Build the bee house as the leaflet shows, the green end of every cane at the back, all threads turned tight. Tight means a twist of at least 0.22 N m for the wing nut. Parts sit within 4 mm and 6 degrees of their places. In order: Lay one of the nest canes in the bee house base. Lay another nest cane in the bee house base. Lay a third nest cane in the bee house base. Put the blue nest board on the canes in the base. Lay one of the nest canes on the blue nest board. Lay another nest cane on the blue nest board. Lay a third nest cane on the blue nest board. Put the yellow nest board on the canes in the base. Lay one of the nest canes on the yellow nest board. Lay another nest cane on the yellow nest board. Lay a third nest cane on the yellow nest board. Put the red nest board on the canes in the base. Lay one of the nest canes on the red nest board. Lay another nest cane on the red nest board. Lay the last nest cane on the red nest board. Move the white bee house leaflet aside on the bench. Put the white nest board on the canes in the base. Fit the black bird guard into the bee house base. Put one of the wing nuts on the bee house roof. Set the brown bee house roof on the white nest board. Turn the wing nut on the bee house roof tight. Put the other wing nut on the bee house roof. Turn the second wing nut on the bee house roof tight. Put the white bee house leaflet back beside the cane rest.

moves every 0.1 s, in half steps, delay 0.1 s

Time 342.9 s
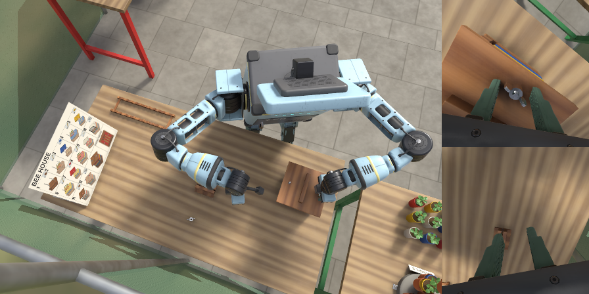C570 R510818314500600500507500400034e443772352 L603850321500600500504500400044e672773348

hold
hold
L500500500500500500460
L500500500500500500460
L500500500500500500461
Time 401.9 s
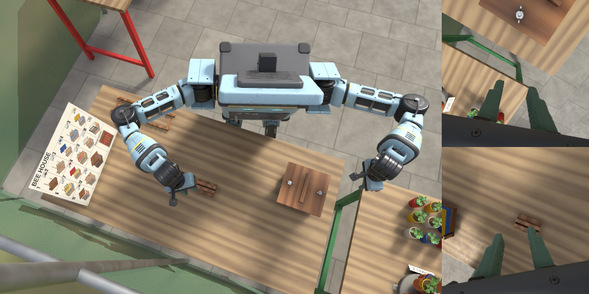C570 R461814318529595490405527482034e398778384 L630808323500600500506500600034e673773384

B491463478
B491462477
B491461476
B491462476
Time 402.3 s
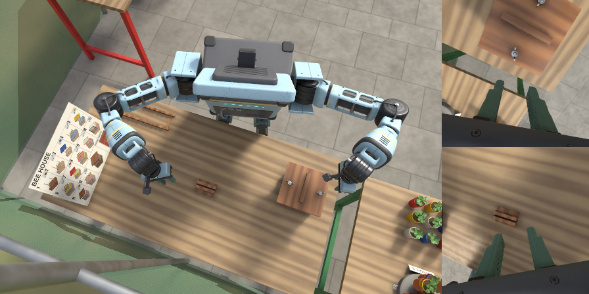C570 R437814329528595488404527489034e379778398 L606808322500600500513500599034e654773380

B491462477
R502500501 B492463478
B492463478
B492465478
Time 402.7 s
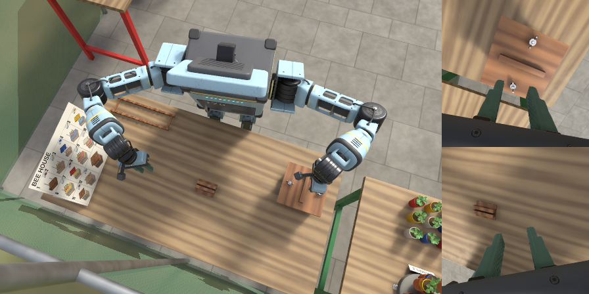C570 R414814341527595486404527496034e361778415 L581808322500600500520500598034e633773376

B492466479
B492468480
B493469482
B494471483
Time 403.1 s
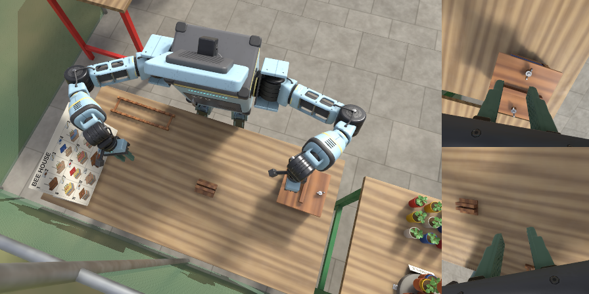C570 R393814354526595484404527502034e345778431 L559808324500600500527500596034e614773375

B494474484
B495477485
B496480487
B496482489
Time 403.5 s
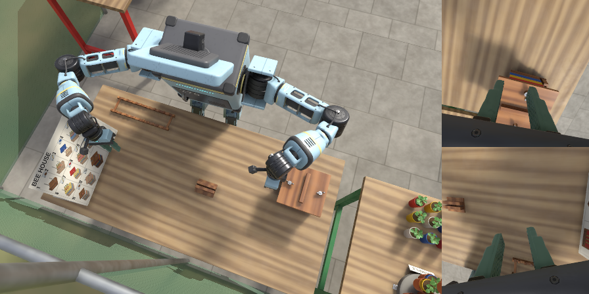C570 R378814365526595483404527507034e334778443 L542808326500600500532500595034e600773374

B496485491
B497488493
B498491495
B499495497
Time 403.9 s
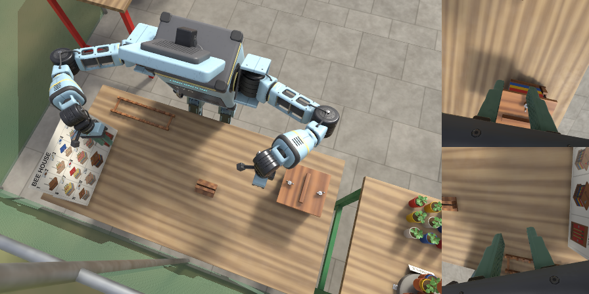C570 R369814371525595482404527510034e328778451 L532808328500600500534500594034e592773374

hold
hold
hold
hold
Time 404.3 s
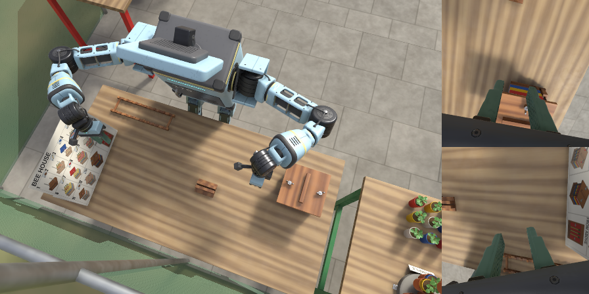C570 R368814372525595482404527510034e327778453 L531808328500600500535500594034e590773374

hold
R487496502498500499522
R472490500499502497500
R453482501499504495500
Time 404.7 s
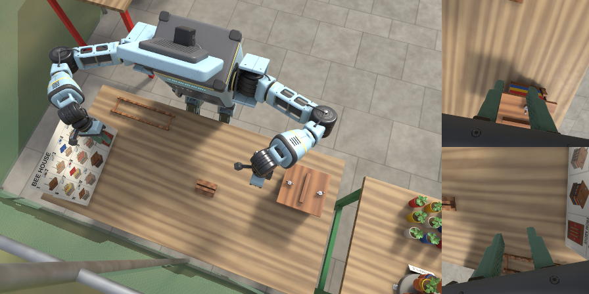C570 R367813372525595481404527510039e327778453 L531808328500600500535500594034e590773374

R436476503495504493500
R420470503493504492500
R411466502493504492500
R409470501493504492500
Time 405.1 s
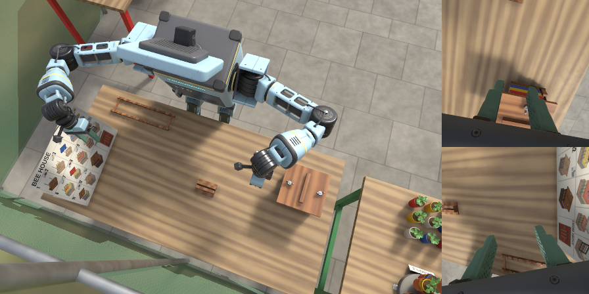C570 R353808373530593478406533512056e326779458 L531808328500600500535500594034e590773374

R408476500493506492500
R405488501491510492500
R402500502491512492500
R405514501489514491500e498504511
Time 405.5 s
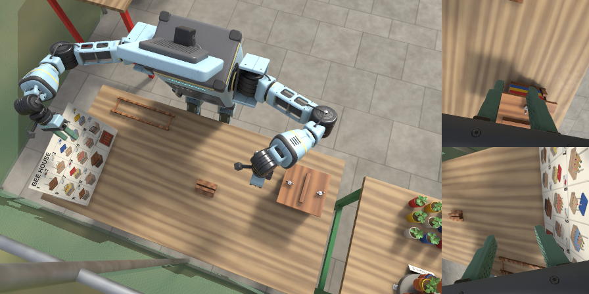C570 R330803373535589469410541515056e325780461 L531808328500600500535500594034e590773374

R409526501489514491500
R417530501490514494500
R431528500490512494500
R449522501493510496500
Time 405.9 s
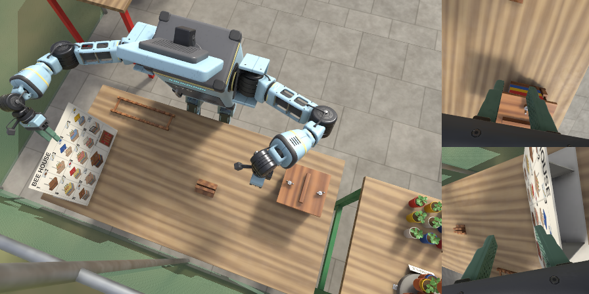C570 R312808373537584460414547520056e325781462 L531808328500600500535500594034e590773374

R467514502497506498500
R484506500498504499500
hold
hold
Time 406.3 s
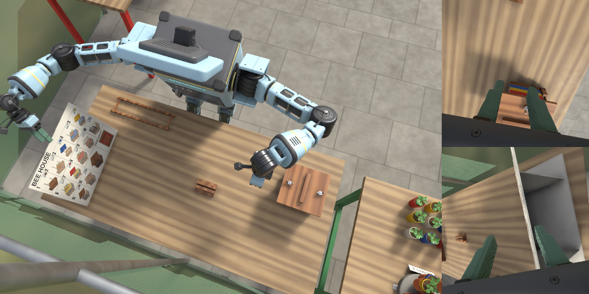C570 R304811373537581455417550522056e325783461 L531808328500600500535500594034e590773374

hold
R504510498
R507524495
R510538494500498500500
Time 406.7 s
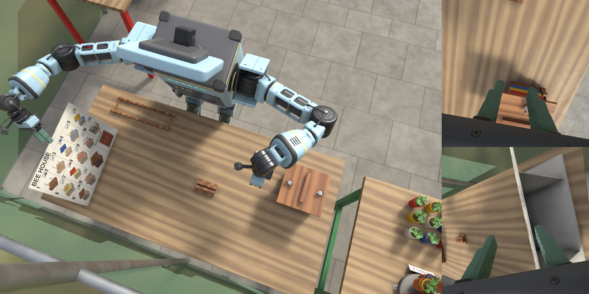C570 R305813373537581455417550523056e325783462 L531808328500600500535500594034e590773374

R508546493
R506546494
R505542496
R504534498
